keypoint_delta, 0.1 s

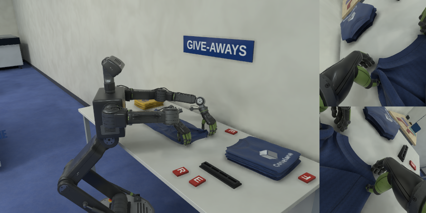R 132 810 1565, -4 100 4, 80 6 -60, 46, tips 15 17 124, 21 77 125, 4 77 125, -13 78 122, -28 80 109. L 306 806 1683, -6 100 7, -60 -9 80, 50, tips 15 -14 124, 21 -79 125, 4 -79 125, -13 -80 121, -27 -82 109. Base. Camera 828, -1 34 94, 100 3 0

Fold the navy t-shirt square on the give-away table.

R500502500497500503504500498t500500500i500500500m500500500r500500500l500500500 L500502500503501497497500504t500500500i500500500m500500500r500500500 B500500500
